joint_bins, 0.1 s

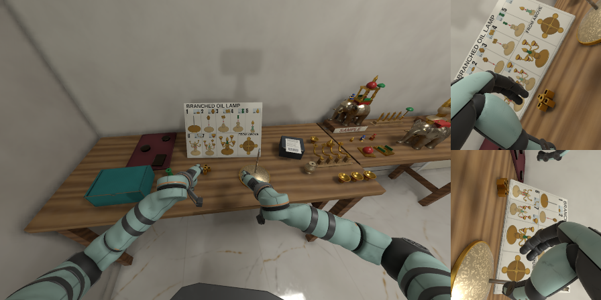R joints 43 37 -59 114 12 -72 40, 511 -64 108, 68 -24 -69, 53 82 24, 42, tips 12 12 104, 18 66 105, 3 67 105. L joints 23 31 -28 123 31 -94 59, 486 163 117, 29 11 -95, -94 21 -27, 67, tips 13 0 104, 18 -79 105, 4 -79 105. Torso joints 276. Base. Head 5 37. Camera 127 8 611, 74 8 -67, 9 -100 -1

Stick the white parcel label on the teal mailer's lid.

127 131 134 122 132 133 134 133 128 128 128 128 128 128 128 128 128 128 128 128 128 128 129 128 210 128 128 128 128 128 128 128 128 128 128 128 128 128 128 128
